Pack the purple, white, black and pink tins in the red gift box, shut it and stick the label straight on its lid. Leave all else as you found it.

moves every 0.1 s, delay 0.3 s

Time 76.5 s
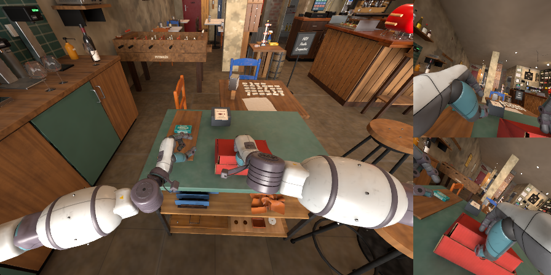C543 R532623352501594535503465593040t521529653i530588655m506590654e640577265 L482612361564539566534563430014t522466653i523417655m509446592e353608261 E515542

R500520496m500504500 L496496506499505506500e492479507
R500513498499500500500 L498499503499502503500
R500504500 L500499501500501501500
L500500501
hold
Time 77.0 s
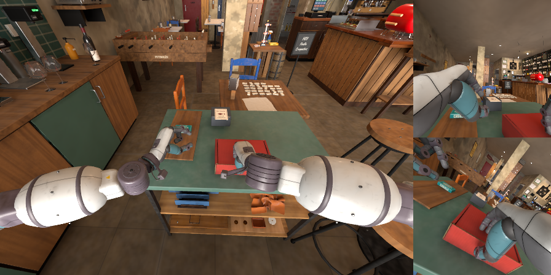C543 R532632349501596527503473596050t521524653i530593654m506595654e639578266 L480611365566551556513565425014t522466653i523417655m509446592e344590267 E515542

hold
Ri500499500 Lt518493500i500491501m499500507
Rm501499500 Lt548472491i498453495m498486538
Lt560449473i509423479m496434561
Lt542434454i512427467m498381533
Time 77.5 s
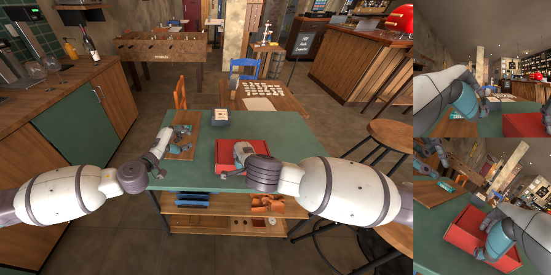C543 R532632349501596527503473596052t521523653i530594654m506596654e639578266 L480611366566551556512566426014t522466653i523417655m509446593e344589268 E515542

Lt502432447i513458472m500385489
Lt489457464i508483484
Rm500498501 Lt492484486i503495496m501487490
Lt501503502i497507508m500510509
Lt497518513i489545531m499560525
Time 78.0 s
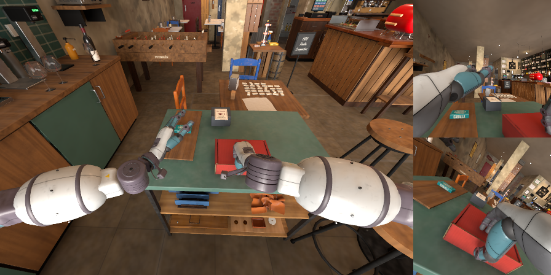C543 R532632349501596527503473596052t521523653i530594654m506596654e639578266 L480611366566551556513566426037t585383599i535328625m506322637e344589268 E515542

Lt484534517i488584534m500609499
Lt469546509i494597518m502606457
Rm499498500 Lt459548494i500565502m503560440
Lt471535492i502531495
Lt483519493i500507498
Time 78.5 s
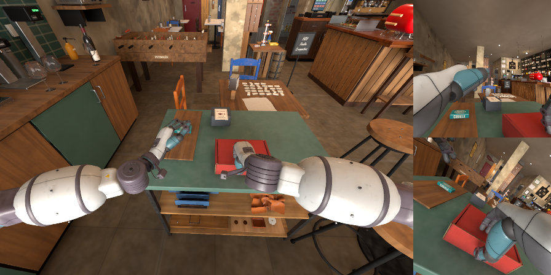C543 R532632349501596527503473596051t521523653i530593654m506595655e639578266 L480611366566551556512566425000t568401609i524390658m506411646e344589268 E515542

Lt492504495i501505499m500501496
R501502500 Lt498500496i501504499
R501493499i500501500m500498500e501493502 Lt498500498
R500483500t500502500i500499500m500497500e501488504 Lt497500498
R497475512502500500500t500505500i500495500m500495500e497488509 Lt498500498
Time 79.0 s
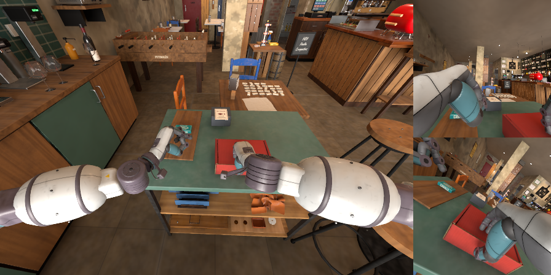C543 R532632349501596527503473596051t521523653i530593654m505595654e639578266 L480611366566551556512566426000t533445603i526438654m508446593e344589268 E515542

R494476526505500500500i500492500m500495500e493491514 Lt499499498
R492485538507500500500t500504500i500495500m500495500e488497517
R492492546509500500500t500504500i500495500m500495500e484502518
R492497548509500500500t500504500m500495500e482505518
R492497548509500500500t500504500e482506517
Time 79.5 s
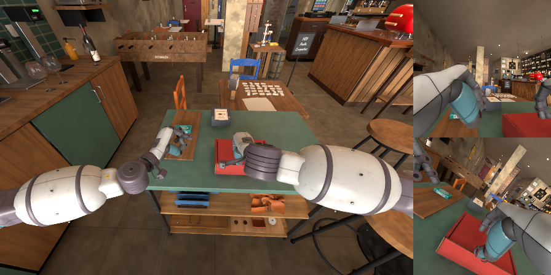C543 R530622356501595531503469595041t521527653i530587654m505589655e638574269 L480611366566551556512566426000t530446601i526439654m508446593e344589268 E515542

R492497548510500500500i500498500e481506517
R491497549510499500500t500501500i500499500e480507517
R491499549510499500500t500501500e479508516
R492500549510500500500e478509516
R493505547511500500500e477513514
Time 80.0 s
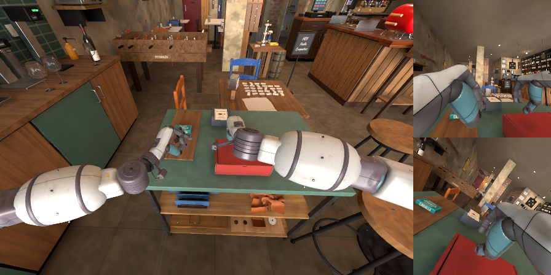C543 R525620382501589545503455589031t521532653i530583654m505583655e628575279 L480611366566551556512566426000t530445600i526439654m508446593e344589268 E515542

R493511546512499499500e476518512
R494517543513499499500e475522509
R494522538512500500500e474526507
R496521529510500500500e479523504
R498517519508499500500e485518501
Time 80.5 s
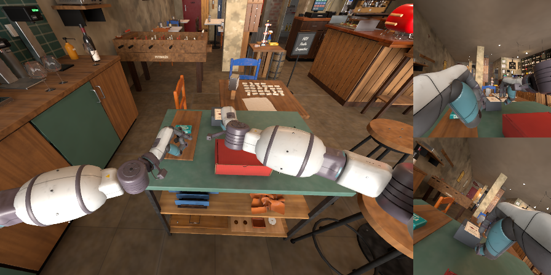C543 R521622409502580560501440580030t521532653i530583654m505583655e616580287 L480611366566551556513566426000t530445600i526439654m508446593e344589268 E515542

R500509509
R500504502502500500500
hold
hold
R501502507501497500500t500502500i500499500m500498500
